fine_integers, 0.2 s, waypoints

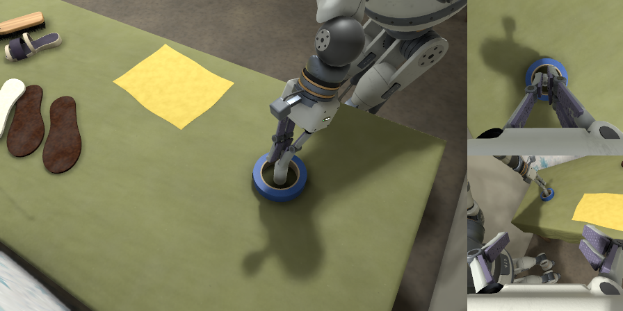R 333 -80 298, 8 82 -57, 84 -36 -41, 120. L 427 418 99, 37 15 -92, 39 -92 0, 8. Camera 563 736 618, -7 -55 -83, -97 23 -7
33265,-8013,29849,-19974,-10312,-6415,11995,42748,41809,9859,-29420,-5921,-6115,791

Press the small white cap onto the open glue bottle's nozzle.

33218,-8046,29933,-19969,-10319,-6431,12000,42620,41626,10559,-29421,-5919,-6091,0
